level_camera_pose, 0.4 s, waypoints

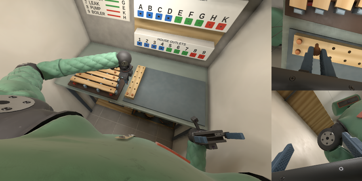R 301 411 57, -11 -98 -17, -99 12 -8, 110. L -66 640 478, 0 100 0, 32 0 95, 16. Base. Camera 1631, 0 85 52, 100 0 0
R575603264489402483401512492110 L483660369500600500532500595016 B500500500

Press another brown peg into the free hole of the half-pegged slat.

L455662376500600500532500595000
